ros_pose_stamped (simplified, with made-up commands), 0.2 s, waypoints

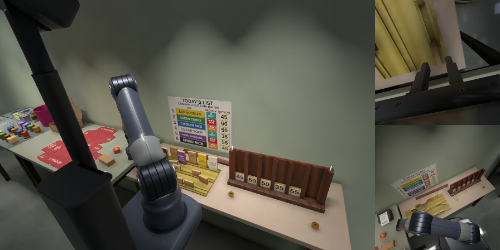R 337 396 76, 1 0 -100, -100 1 -1, 32. Base. Camera -293 -367 764, 75 48 -46, 49 -87 -11
pose: {position: {x: 0.3366, y: 0.3960, z: 0.0765}, orientation: {x: -0.704, y: 0.711, z: -0.002, w: 0.004}}
gripper: {position: 0.0318}
base: {forward: 0.0000, left: 0.0000, turn_left: 0.000}

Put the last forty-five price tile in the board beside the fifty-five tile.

pose: {position: {x: 0.3368, y: 0.3962, z: 0.0678}, orientation: {x: -0.698, y: 0.716, z: -0.001, w: 0.002}}
gripper: {position: 0.0218}
base: {forward: 0.0003, left: 0.0000, turn_left: 0.001}
